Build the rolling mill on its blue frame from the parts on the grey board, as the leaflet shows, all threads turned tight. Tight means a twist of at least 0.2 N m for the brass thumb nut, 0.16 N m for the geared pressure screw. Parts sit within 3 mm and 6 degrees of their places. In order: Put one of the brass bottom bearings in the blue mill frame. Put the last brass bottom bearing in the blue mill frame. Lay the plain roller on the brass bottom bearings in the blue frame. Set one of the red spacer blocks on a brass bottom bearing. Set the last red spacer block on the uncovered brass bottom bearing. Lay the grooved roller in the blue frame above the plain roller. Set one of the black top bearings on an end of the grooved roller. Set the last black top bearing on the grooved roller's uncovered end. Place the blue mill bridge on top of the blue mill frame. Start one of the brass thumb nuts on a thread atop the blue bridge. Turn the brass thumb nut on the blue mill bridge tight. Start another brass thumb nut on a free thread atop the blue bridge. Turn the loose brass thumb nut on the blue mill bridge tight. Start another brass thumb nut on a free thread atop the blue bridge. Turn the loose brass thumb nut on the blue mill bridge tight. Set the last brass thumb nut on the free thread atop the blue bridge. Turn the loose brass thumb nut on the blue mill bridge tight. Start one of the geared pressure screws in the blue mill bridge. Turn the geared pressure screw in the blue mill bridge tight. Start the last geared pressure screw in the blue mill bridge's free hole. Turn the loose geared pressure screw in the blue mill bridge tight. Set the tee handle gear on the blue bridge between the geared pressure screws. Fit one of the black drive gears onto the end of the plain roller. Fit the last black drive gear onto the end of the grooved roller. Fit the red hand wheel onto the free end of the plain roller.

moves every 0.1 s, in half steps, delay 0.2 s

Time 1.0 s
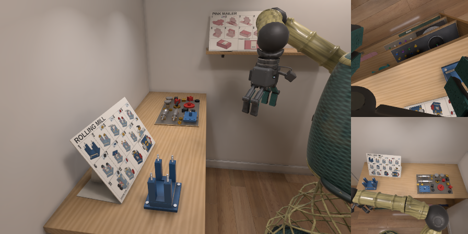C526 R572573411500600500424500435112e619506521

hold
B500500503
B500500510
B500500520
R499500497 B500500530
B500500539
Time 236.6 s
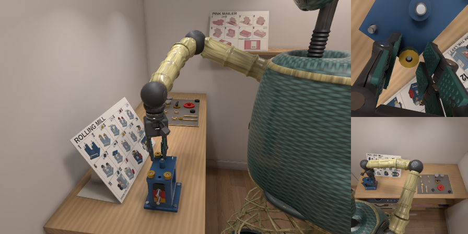C526 R482616408500600500409500458032e524532518

R501500498502428501500
R501500498500454500500
R500500500500478500500
hold
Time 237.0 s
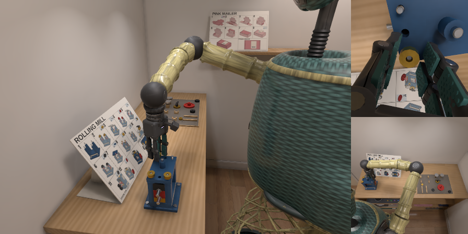C526 R482616407500600500454500411032e523536519

hold
R501500498500502500480
hold
hold
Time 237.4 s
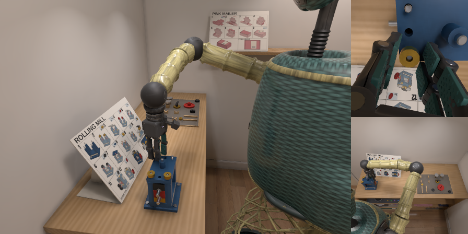C526 R482616408500600500456500410032e523537519

hold
R501498498500502500500
R501498498500520500500
R501498498500542500500
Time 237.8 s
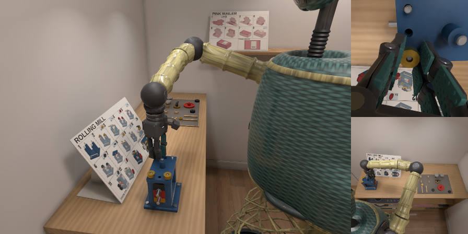C526 R482616408500600500455500411021e523536519

R501498498500568500500
R501498498500592500500
R501498498500602500500
R501498498500602500500
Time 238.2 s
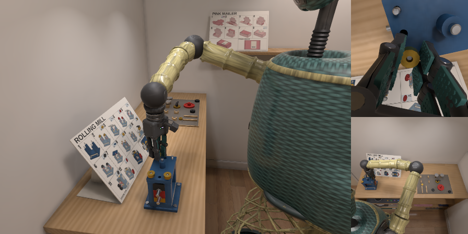C526 R482616408500600500424500435021e523532518

R501498498500604500500e505470489
R501498498500604500500
R501498498500602500500
R499498497500604500500
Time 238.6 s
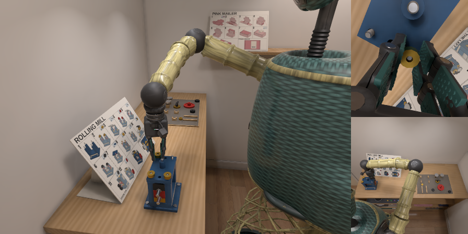C526 R482616408501600500402501518021e525525515

R499498497500604500500
R499498497500602500500
R499498497500604500500
R499498497500604500500
